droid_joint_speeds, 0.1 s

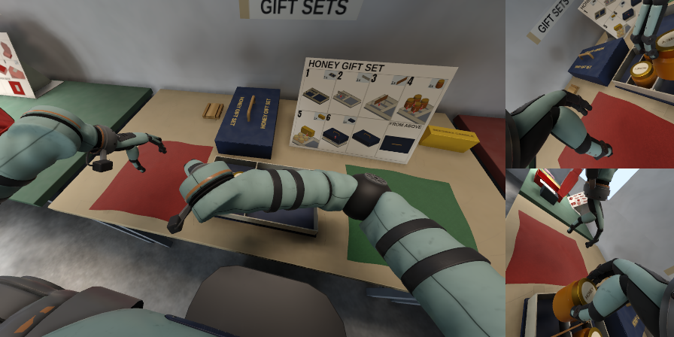R joints 79 2 -64 110 59 -109 96, 344 212 141, 15 14 -98, 68 70 21, 46, tips 13 10 104, 18 68 105, 4 69 105. L joints -13 77 31 131 98 -80 41, 389 381 144, 0 0 -100, -97 25 0, 63, tips 13 -1 105, 17 -78 106, 4 -77 105. Torso joints 200. Base. Camera 163 21 510, 56 16 -82, 22 -97 -4

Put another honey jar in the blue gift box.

[0.00, 0.00, 0.00, 0.00, 0.00, 0.00, 0.00, 0.62, 0.000, 0.000, 0.000, 0.000, 0.000, 0.000, 0.000, 0.000, 0.000, 0.00, 0.00, 0.00, 0.00, 0.00, 0.00, 0.00, 0.21, 0.000, 0.000, 0.000, 0.000, 0.000, 0.000, 0.000, 0.000, 0.000, 0.000, 0.000, 0.000, 0.00]
